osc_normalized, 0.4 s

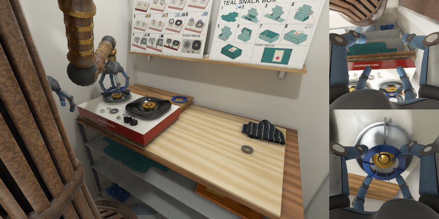R 622 -20 974, 0 0 -100, 81 59 0, 110, tips 0 -64 179, 64 0 178, 0 65 179, -65 0 179. L 268 140 983, 12 -8 -99, -22 97 -10, 120, tips 0 70 179, 69 0 179, 0 -69 179, -69 0 179. Base. Camera -374 -473 1362, 88 11 -47, 12 -99 -1

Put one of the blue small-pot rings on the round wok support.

[-0.006, 0.001, -0.087, 0.002, 0.007, 0.000, 0.02, 0.000, 0.000, 0.000, 0.000, 0.000, 0.000, 0.000, 0.000, 0.000, 0.000, 0.000, 0.000, 0.000, 0.000, 0.000, 0.000, 0.000, 0.000, -0.23, 0.000, 0.000, 0.000, 0.000, 0.000, 0.000, 0.000, 0.000, 0.000, 0.000, 0.000, 0.000, 0.000, 0.000, 0.000]
